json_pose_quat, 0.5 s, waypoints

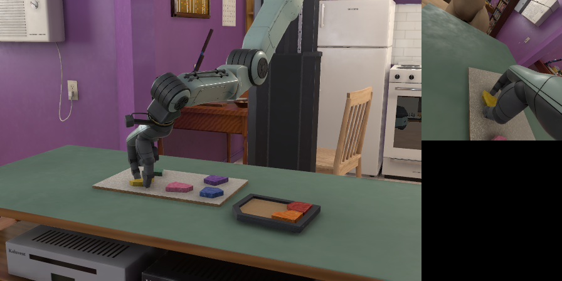R 518 -437 26, 0 -1 -100, -84 -55 1, 18, tips 20 31 148, 20 82 149, 8 53 80, -13 51 71. Base. Camera 1691 -250 389, -98 -1 -22, -1 100 0
{"arm": {"position": [0.518, -0.437, 0.026], "rotation": [0.004, 0.880, -0.476, -0.001], "gripper": 0.018, "thumb": [0.020, 0.031, 0.148], "index": [0.020, 0.082, 0.149], "middle": [0.008, 0.053, 0.080], "ring": [-0.013, 0.051, 0.071]}, "base": [0.000, 0.000, 0.000]}

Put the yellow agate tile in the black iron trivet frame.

{"arm": {"position": [0.545, -0.400, 0.051], "rotation": [0.007, 0.935, -0.355, -0.001], "gripper": 0.003, "thumb": [0.021, 0.039, 0.146], "index": [0.021, 0.072, 0.147], "middle": [0.008, 0.054, 0.076], "ring": [-0.013, 0.051, 0.068]}}
